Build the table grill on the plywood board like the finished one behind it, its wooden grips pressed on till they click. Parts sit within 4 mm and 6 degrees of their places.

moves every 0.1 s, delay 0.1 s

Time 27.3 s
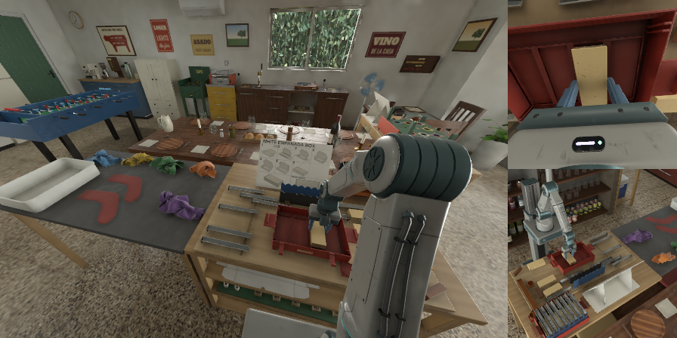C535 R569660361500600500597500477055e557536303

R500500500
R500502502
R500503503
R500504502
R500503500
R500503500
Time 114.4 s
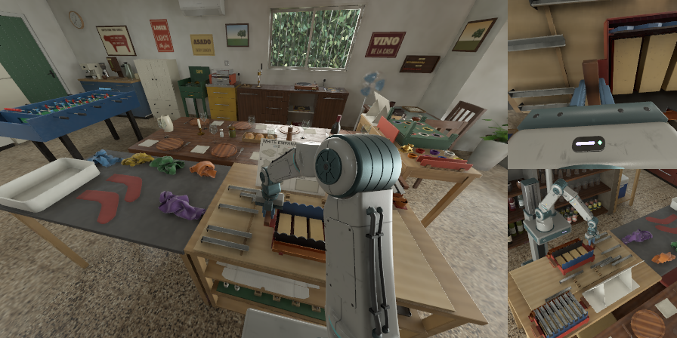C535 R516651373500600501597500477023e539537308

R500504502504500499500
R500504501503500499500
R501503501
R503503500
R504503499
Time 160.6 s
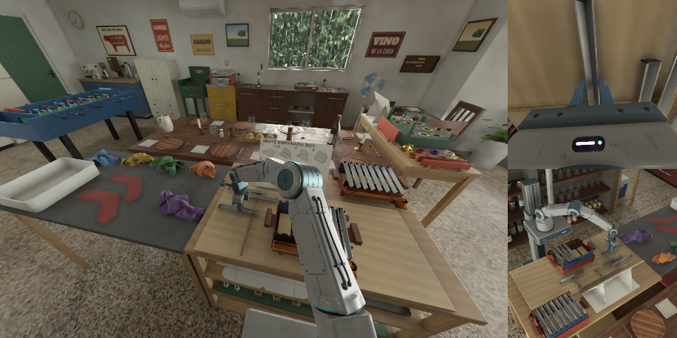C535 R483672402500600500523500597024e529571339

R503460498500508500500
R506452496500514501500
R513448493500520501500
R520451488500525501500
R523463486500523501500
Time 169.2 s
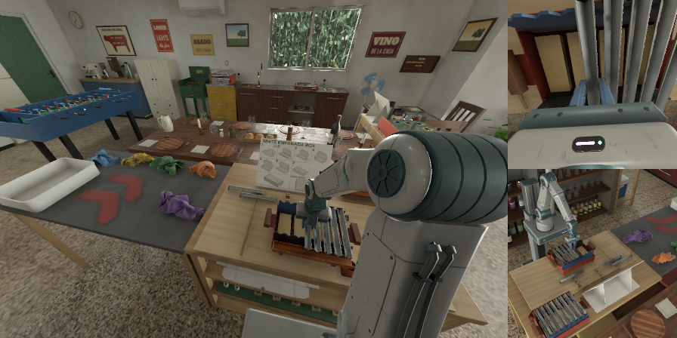C535 R555649357506599510597497477024e548528289

R501500500
R500495500
R499488501
R498482503500499500500
R494479509499497500500
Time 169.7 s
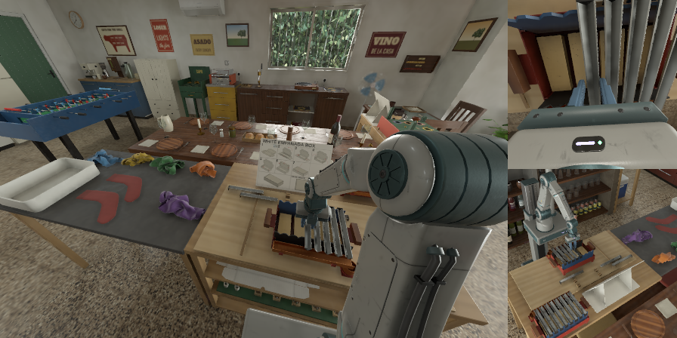C535 R555646357506599510597497477028e547527288

R485483523499490500500
R475488538499482501510
R470494547498474501500
R468497549498469501500
R468499549498467500500
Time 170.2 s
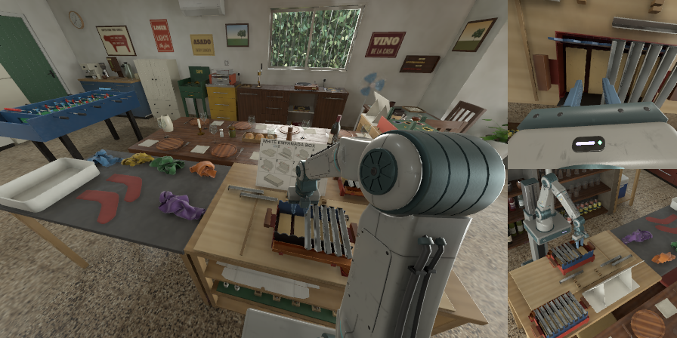C535 R546639371503600509600497501038e547530294

R468500549498466500500
R468501549498466500500
R468502549498466500500
R468503549499467500500
R469505549499467500500
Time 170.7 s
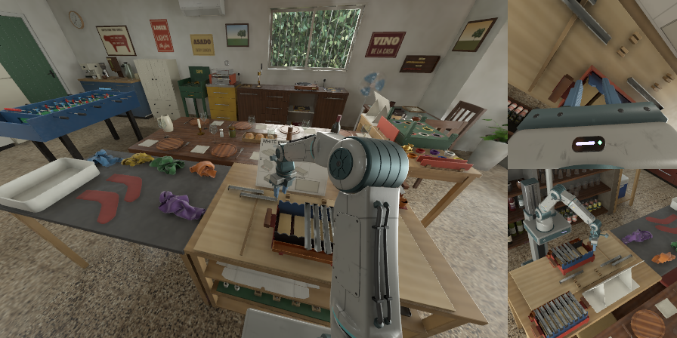C535 R529639397499600505581498558038e548544317

R470510548499466499500
R472516545499467499500
R480528533499471499500
R489536519500478499500
R496535507501486499500
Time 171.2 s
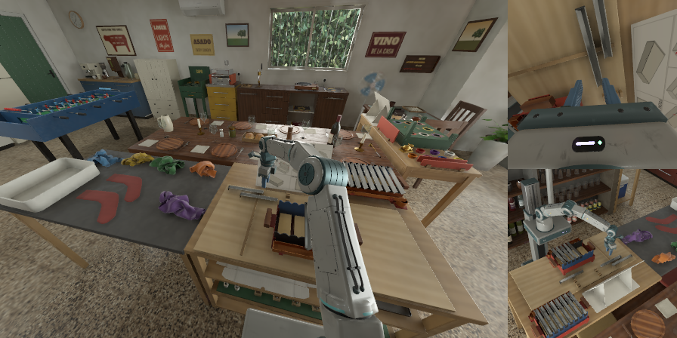C535 R515646420499600500536501593038e542568338

R499526502501493500500
R500515500501497500500
hold
hold
hold
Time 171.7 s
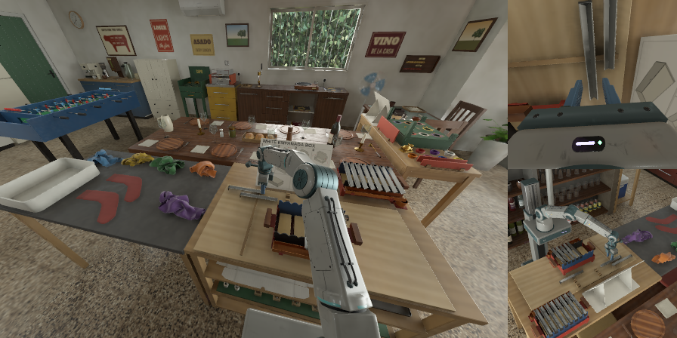C535 R514658422500600500522500598038e541575341

R501513499
R502525497500501499500
R502532498
R501528499
R501523499
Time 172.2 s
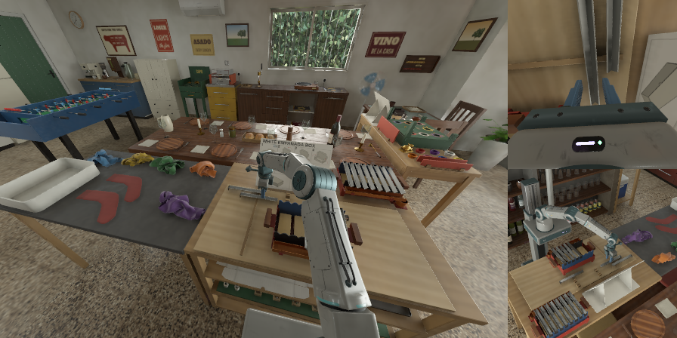C535 R514666421501600500523500597038e541577343

R500515500
R499507500
hold
R500500500
R501500500500500500473
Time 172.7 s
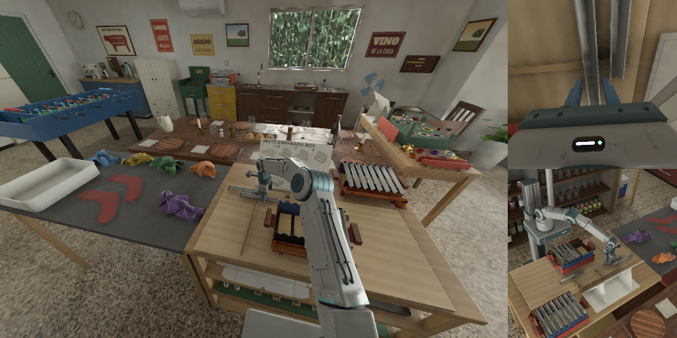C535 R514673421501600500523499597038e541581344

hold
R500500500
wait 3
R500489500500501500500
R500477500500503500500
R501461498500508501500
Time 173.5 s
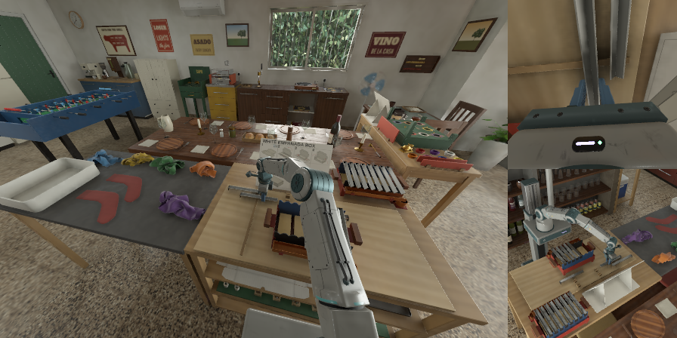C535 R515672421501600500523500597024e541580344

R502452496500513501500
R504447493500520501500
R505447489500525501500
R508449482500527501500
R512453475501527502500
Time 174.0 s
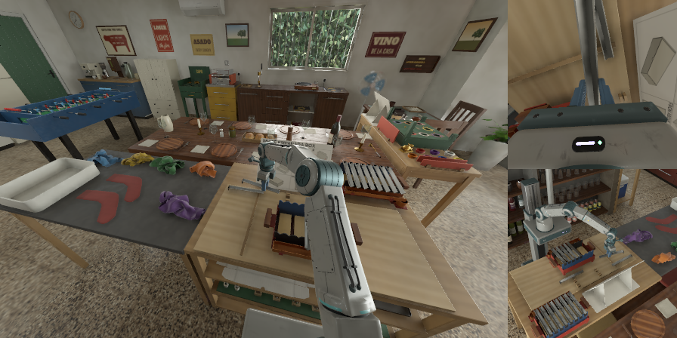C535 R516649418500600501549500587024e541566337

R516463466501527502500
R520474459501527501500
R522488455501527501500
R522498452501527501500
R523505451500528501500
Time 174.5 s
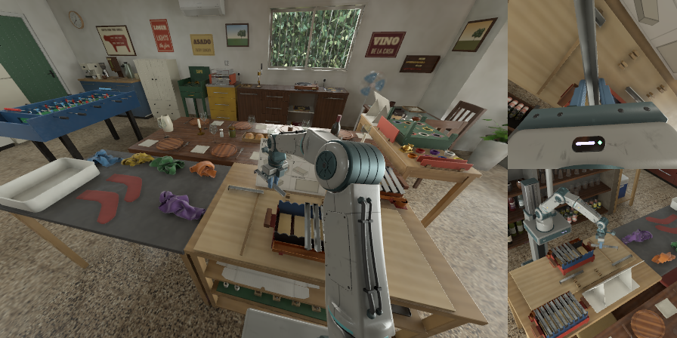C535 R524633400498600504585499553024e545544317

R524507452500528500500
R523509452501527500500
R523509452501526500500
R523509453501526500500
R523510455501524500500
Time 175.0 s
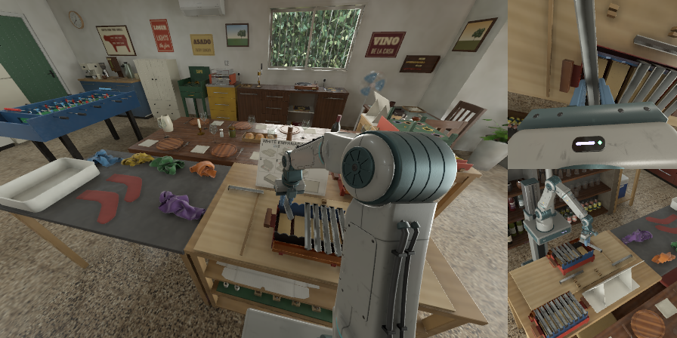C535 R536637375500600507600500506024e545531297

R520510460501517500500
R516509467500511499500
R510511479500506499500
R505513490
R502509497
